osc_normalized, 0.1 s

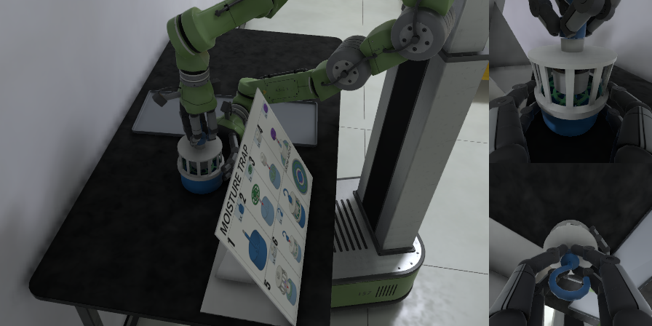R 512 195 140, 0 0 -100, 31 -95 0, 3, tips 19 -11 146, 18 8 146, -18 9 146, -18 -9 146. L 504 183 42, 57 80 -21, 81 -58 0, 103, tips 19 61 148, 18 -58 147, -18 -54 147, -18 55 147. Base. Camera 521 1006 823, -10 -72 -69, -99 13 1

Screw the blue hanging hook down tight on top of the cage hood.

[0.002, 0.000, 0.001, -0.006, 0.001, 0.030, 0.93, 0.000, 0.000, 0.000, 0.000, 0.000, 0.000, 0.000, 0.000, 0.000, 0.000, -0.007, 0.000, 0.000, 0.000, 0.000, 0.000, 0.000, 0.000, -0.40, 0.000, 0.000, 0.000, 0.000, 0.000, 0.000, 0.000, 0.000, 0.000, 0.000, 0.000, 0.000, 0.000, 0.000, 0.000]
